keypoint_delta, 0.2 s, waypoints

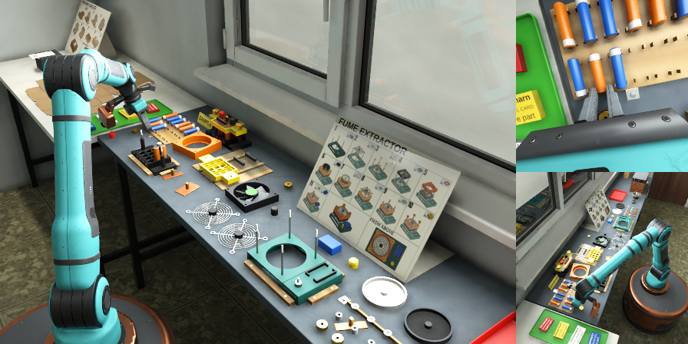R -451 869 1915, 26 95 18, 57 0 -82, 17. Base. Camera 894, -1 49 87, 100 2 0

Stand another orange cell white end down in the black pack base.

R501494500509500486489500513 B500500500
